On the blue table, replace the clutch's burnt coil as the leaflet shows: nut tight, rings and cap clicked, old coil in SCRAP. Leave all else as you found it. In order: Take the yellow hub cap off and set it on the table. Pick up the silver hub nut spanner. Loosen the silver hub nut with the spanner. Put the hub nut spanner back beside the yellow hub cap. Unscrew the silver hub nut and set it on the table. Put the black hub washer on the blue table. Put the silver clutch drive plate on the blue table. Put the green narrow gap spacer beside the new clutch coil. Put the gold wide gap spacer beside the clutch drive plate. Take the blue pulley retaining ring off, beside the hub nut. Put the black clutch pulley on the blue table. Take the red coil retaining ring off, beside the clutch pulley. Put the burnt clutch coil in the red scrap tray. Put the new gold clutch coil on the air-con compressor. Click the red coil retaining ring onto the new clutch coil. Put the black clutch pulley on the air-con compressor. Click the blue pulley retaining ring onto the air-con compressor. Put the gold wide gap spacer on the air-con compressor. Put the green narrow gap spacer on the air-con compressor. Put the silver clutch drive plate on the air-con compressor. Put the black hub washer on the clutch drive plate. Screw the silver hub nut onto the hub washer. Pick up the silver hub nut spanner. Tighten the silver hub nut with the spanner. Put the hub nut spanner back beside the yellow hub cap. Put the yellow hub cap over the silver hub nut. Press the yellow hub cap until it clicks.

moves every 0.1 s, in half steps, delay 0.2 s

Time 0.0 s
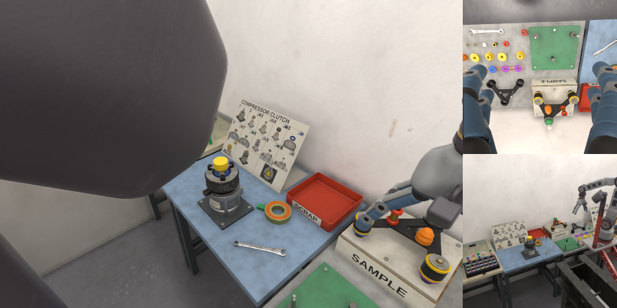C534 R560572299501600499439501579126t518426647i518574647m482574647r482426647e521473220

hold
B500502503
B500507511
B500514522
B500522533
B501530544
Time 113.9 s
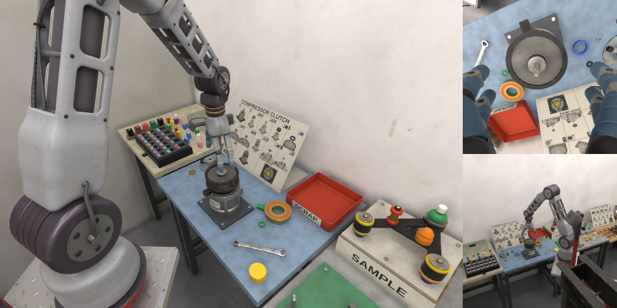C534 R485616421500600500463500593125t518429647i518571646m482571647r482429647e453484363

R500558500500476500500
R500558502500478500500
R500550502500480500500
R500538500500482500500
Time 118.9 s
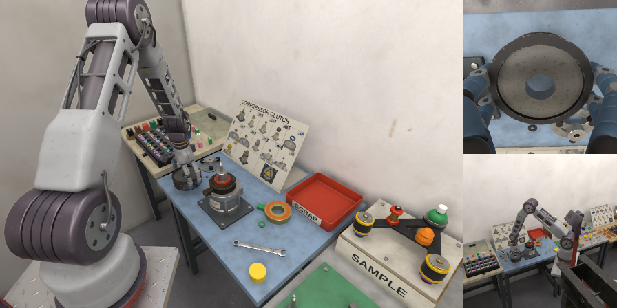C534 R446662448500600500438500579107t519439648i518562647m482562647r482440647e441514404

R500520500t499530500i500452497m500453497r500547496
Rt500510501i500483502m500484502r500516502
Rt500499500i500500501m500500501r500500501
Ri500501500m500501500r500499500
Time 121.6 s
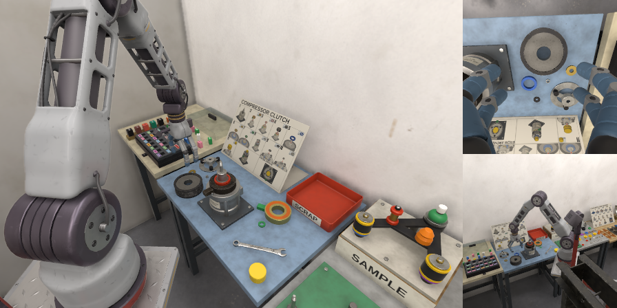C534 R448629446500600500438500579091t518444647i518552646m482553646r482447646e439494384

R557454458t500508499i500494494m500493494r500507494
R568474452t500508496i500496494m500495494r500505494
R575488447t500508492m500497495r500503495
R578496444
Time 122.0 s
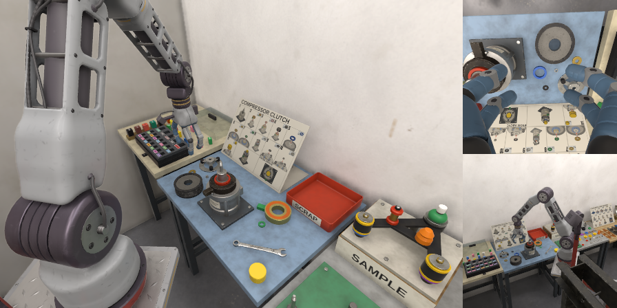C534 R457615440500600500438500579068t518454646i518538639m482539640r482461640e441487372

R578496446t500505494
R571500451t500506499i500491497m500492498r500508498
R564504455t500499501i500500499m500501500r500500499
R550514465t500501500i500498500m500498500r500502500
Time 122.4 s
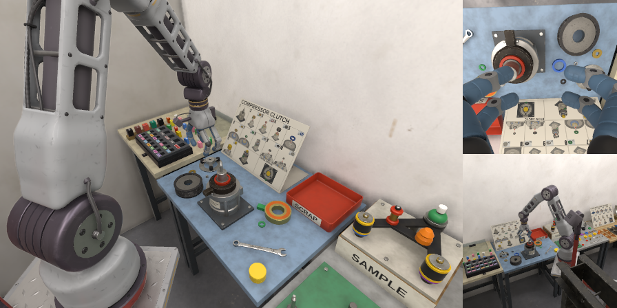C534 R473613429499600500438499579057t518463638i518536636m482536636r482464636e447484365

R536524474t500499497i500504501m500504501r500496501
R519538487
R507552495m500502500
R500568500
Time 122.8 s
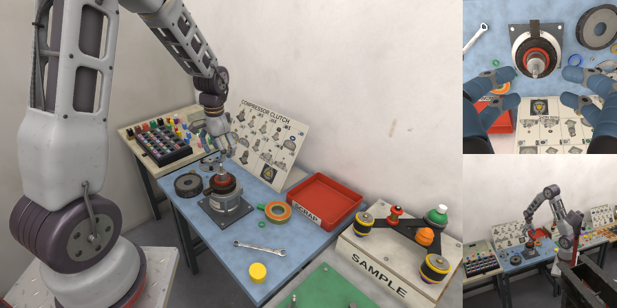C534 R484616421499600500438499579052t518465637i518533635m482534635r482466635e453484363

R500574500
R500568500
R500556500
R500540500
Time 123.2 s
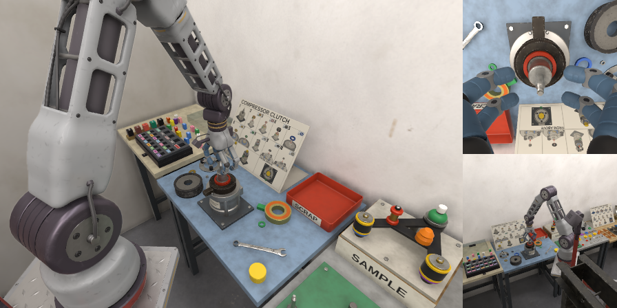C534 R485629420499600500438500579055t518464635i518535636m482536636r482464636e458490371

R500530500
R500524500
R500522500t500502498i500499498m500498498r500502498
R500516500t500506495i500495495m500495495r500505495
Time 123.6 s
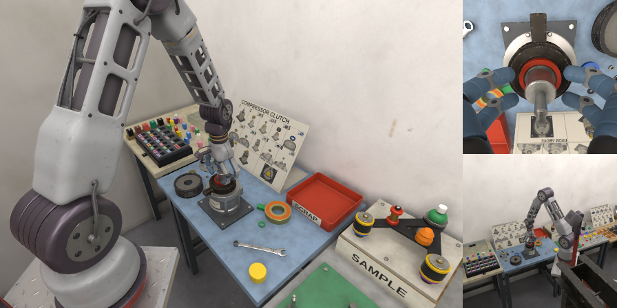C534 R485639420499600500438500579055t518464635i518535636m482536636r482464636e461494377

R500512500
Rt500503497i500496497m500496497r500504497
R500502500i500501500m500496499r500504499
Rt500497503m500495500r500505500
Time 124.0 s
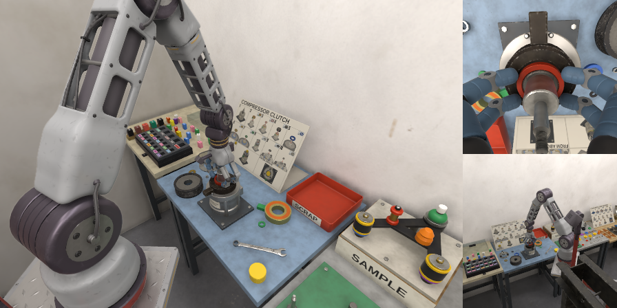C534 R485642420499600500438500579046t518469631i518531632m482531631r482469632e462497379

Rt500496504m500499500r500505500
Rt500503500i500492497m500493497r500507497
Rt500514495i500479491m500480491r500519491
Rt500522490i500469483m500470483r500529483
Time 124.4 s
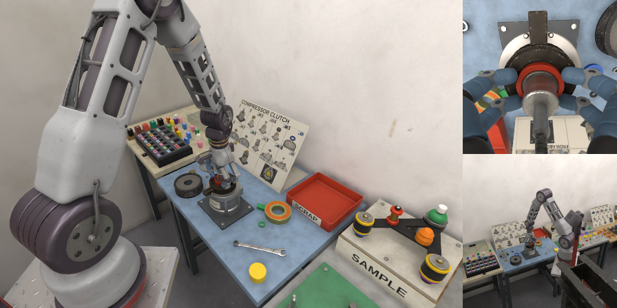C534 R485643420500600500438500579049t518467633i518532631m482529631r482471631e462497379

Rt500521490i500467481m500467481r500532480
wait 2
R500494500
R500484498
R500476498
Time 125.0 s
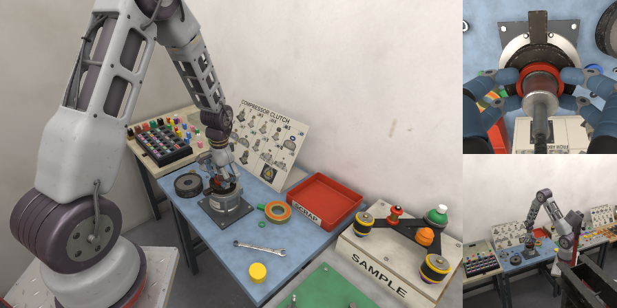C534 R485643420500600500438500579044t519470632i518530630m482529631r482471631e462497379

R500470498
R500458500500508500500t499522488m500470481
R500440500500518498500
R500428500500524500500
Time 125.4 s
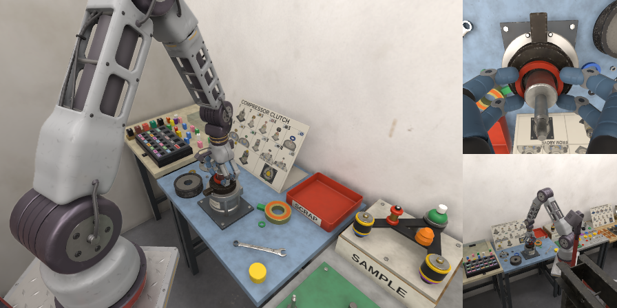C534 R485639420500600500438500579044t519469633i518530631m482527631r482472631e461494377

R498422502500528500500
R493432507500532500500
R483448513500534500500t501524487m500471483r500530482
R464470526500538502500
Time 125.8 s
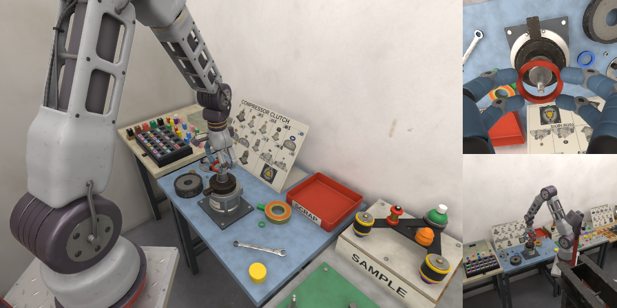C534 R485624420500600500452500588046t518468633i518531631m482527630r482473630e456487368

R445484540500540502500
R428498555500540500500
R419504562500542500500i500466479m500474485r500529483
R414516565500544502500
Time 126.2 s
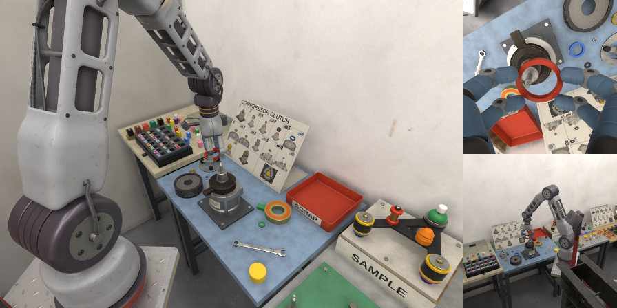C534 R478617425500600500477500597046t520468634i518531631m482525629r482474630e450485366

R416526565500544502500
R419540562500544500500
R423552558500546500500
R428564553502546502500
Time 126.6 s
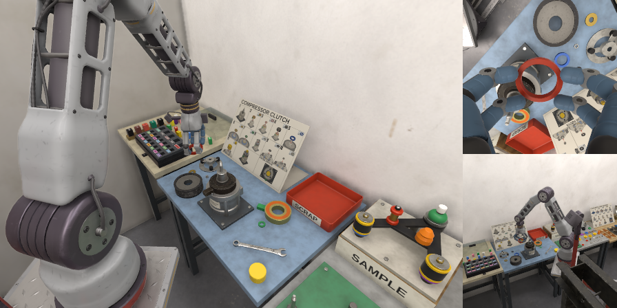C534 R461620439500600500508500600046t520468634i518531631m482525629r482474630e444488375

R433572550502544502500
R437576549502542500500
R437578549500540500500
R438576545500538500500
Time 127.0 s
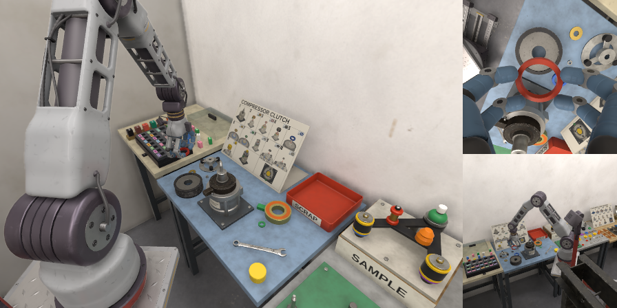C534 R445633450500600500539500592046t520468634i518531631m482525629r482474630e438497389

R440578545502536500500
R447584541502532500500
R455592534502530500500
R471592521500528500500t498524485i500466478m500474486
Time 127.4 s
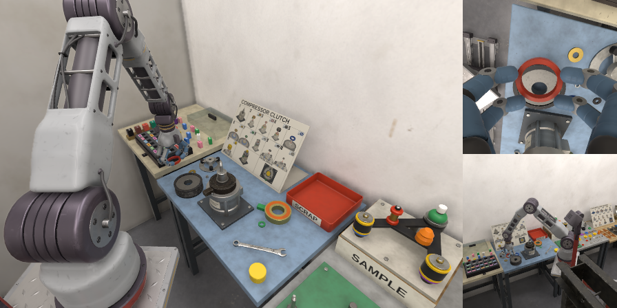C534 R432649460500600500563500577046t520468634i518531631m482525629r482474630e431510402

R486586509500522500500
R497570504502512500500
R500552502502504500500t501525486m501475487r501526485
R502532500
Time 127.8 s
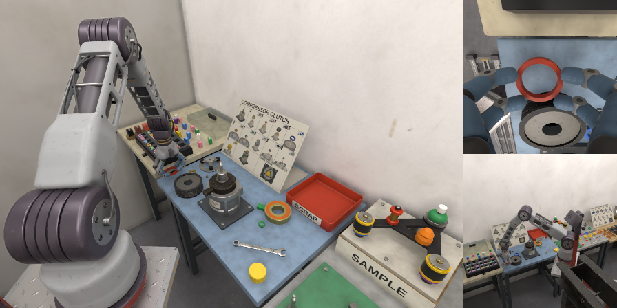C534 R425668465501600499577500563047t518468633i518531631m482524629r482476630e427526413

R502520500t500519491i500472485m500481491r500520490
R500510500t498508499i500489497m500495498r500506498
Rt497501501i500500501m500505501r500491504
R501506496t499500502i500501502r500485507
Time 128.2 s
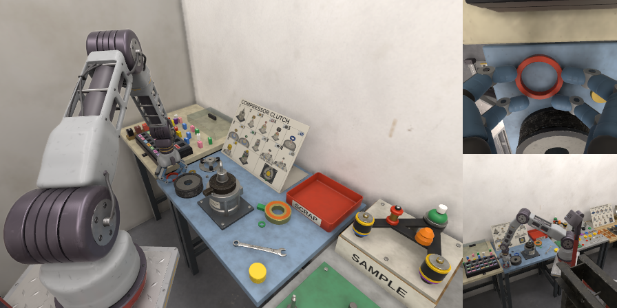C534 R425676465500600500579500562048t521467632i518531631m482520629r482485626e427531416

Rt499498503i500501503m500509502r500489503
Rt500498504i500502504
Rm500505501r500494502
Ri500501502r500493502
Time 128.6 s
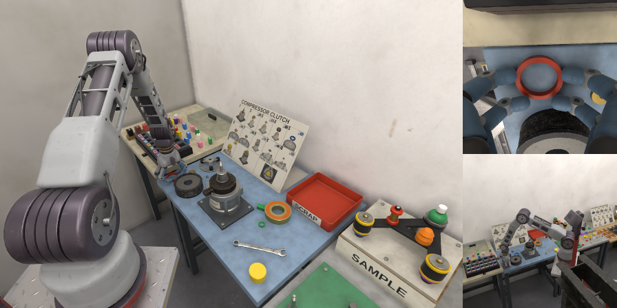C534 R425676465500600500579500562050t518466634i518532633m482522629r482479629e427531416

Ri500500501m500501500r500493503
R500504498500500500500t499500500r500493503
Ri500499500r500499501
Rr500501500
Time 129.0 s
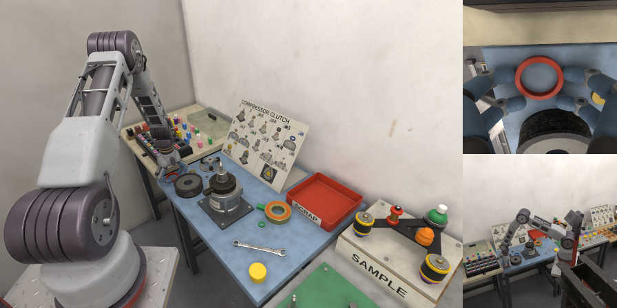C534 R425676465500600500579500562054t518465636i518535636m482527630r482473630e427531416

R500500500500500500500t500501499r500502499
Ri500499500
Rt500502498
Ri500498500
Rt500501498
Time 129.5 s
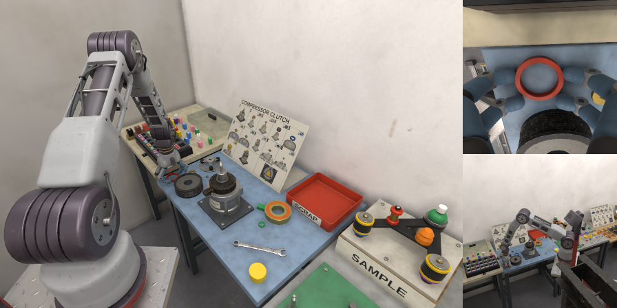C534 R425676465500600501579500561053t518465635i518534635m482527630r482473630e427531416

Rt500498500i500500503m500502500r500499500
R500502498
Rt500498501i500501503m500501500
R500504498498498500500t500499502i500501503
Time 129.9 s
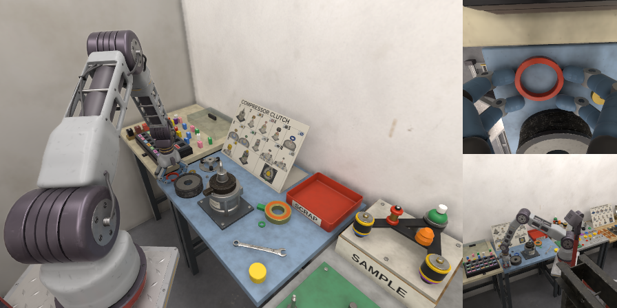C534 R425676465500600501579500562053t517464634i518534636m482527630r482473630e427531416

Rt500500503i500502503
Rt500501502
Rt500502500
Ri500503502
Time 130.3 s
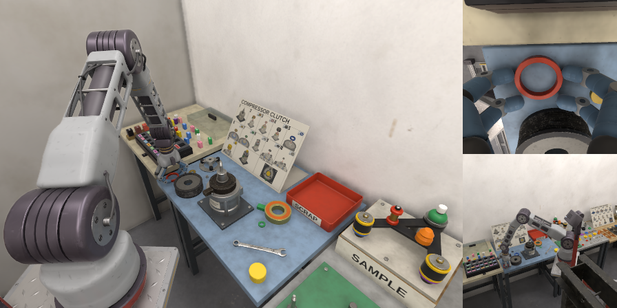C534 R425676465500600501578499562054t517463637i518534638m482528630r482472630e427531416

hold
Rt500502499i500504502
R500506498
Rt501502499i500504502
hold
Ri500505502
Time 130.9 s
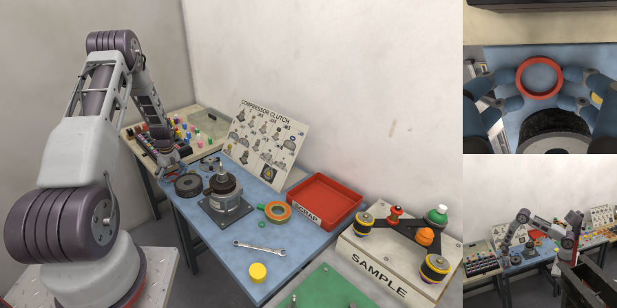C534 R425676465500600501578499562053t517465636i518534638m482528630r482472630e427531416

R500500500500500500500t500501499
hold
hold
hold
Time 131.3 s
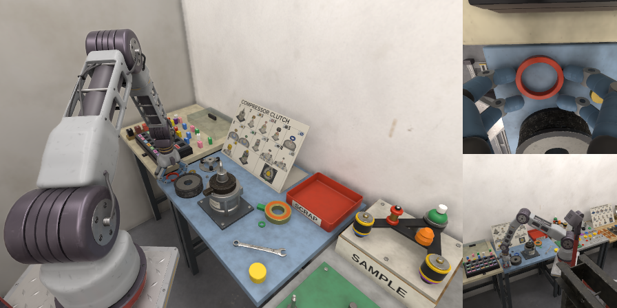C534 R425675465501600502578499562054t518466635i518536639m482528630r482472630e427531416

R500500500500500500500t500499501
Ri500502500
hold
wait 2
R500502500t500499502i500501501m500501500r500498500
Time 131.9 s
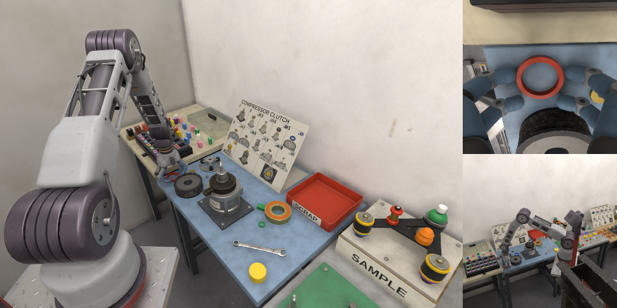C534 R425675465501600502578499562056t518465636i518538639m482528630r482472630e427530415

R500506498498502502500t500499501i500502502m500506504r500494504
R500508498t500500499i500503502m500508506r500492506
hold
R500510498i500504503m500503503
Rr500499501
Rt500499500i500505503
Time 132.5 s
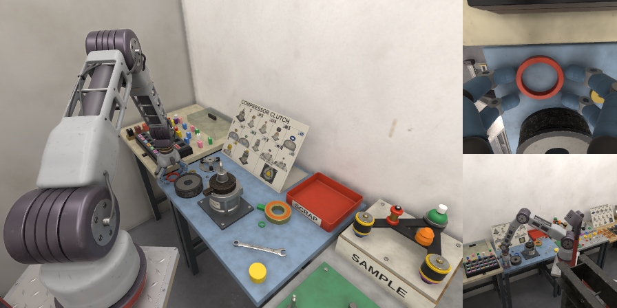C534 R425675465500600501579499562056t518465636i518538639m482535635r482465635e427531416

R501510496496500501500t500499501
Ri500506503
hold
Ri500507504
R500510498
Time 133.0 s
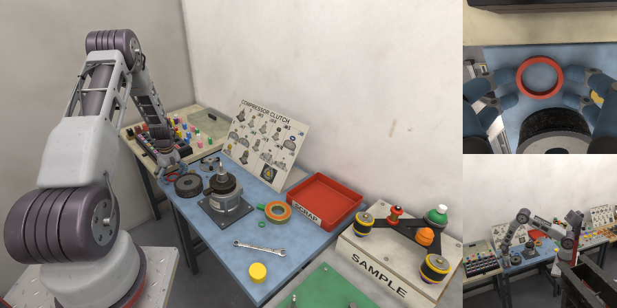C534 R425675465501600502578499562057t518464636i518537639m482536636r482464636e427531416

hold
R500506498i500508504
R501500496
R501486496i500509503
R502464498
R502438500498496502500t500496504i500504503m500504505r500496505
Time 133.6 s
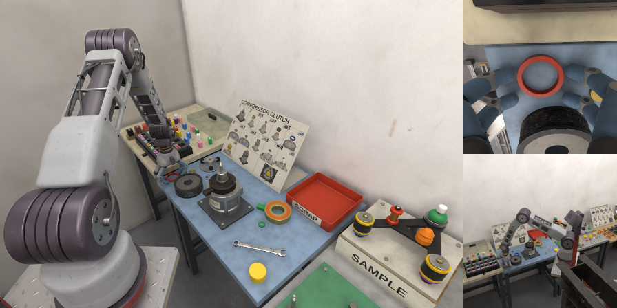C534 R425674465500600501578499562060t518464636i518541642m482536636r482464636e427530415

R502416498500488500500t500494509i500503504m500508510r500493510
R510404490500480500500t500491509i500504503m500510509r500490509
R525400478500474500500t500490505i500506501m500510505r500490505
R540402471498470500500t500489502i500508500m500510502r500490502
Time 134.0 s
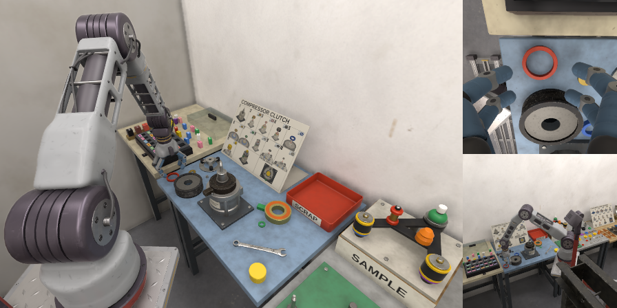C534 R426660465500600501575499566073t518459643i518548646m482543644r482457643e427522410

R548406463498466500500t500489501i500510500m500510501r500490501
R555412458500464500500t500491500m500508500r500492500
R557414456500462500500
R560416455498460500500i500500499
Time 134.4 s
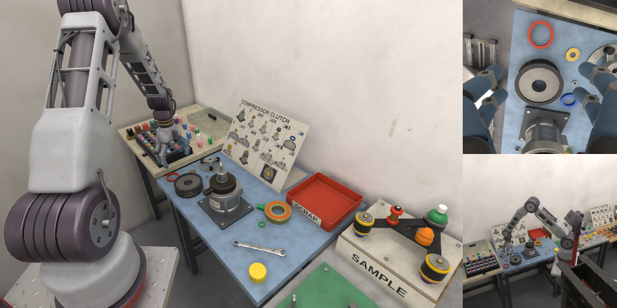C534 R434640458500600500558500581097t518445647i518558647m482555647r482445647e431506398

R562420453498458500500i500499500
R567428450500458500500
R572440445500456500500
R579454440498456498500
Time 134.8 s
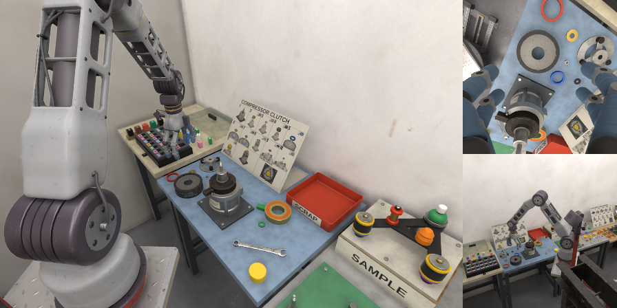C534 R447623448500600500532500595101t518441646i518559647m482558647r482442646e437493383

R586472435498456498500
R588484434500456500500
R590494434500456500500
R584498437500456498500
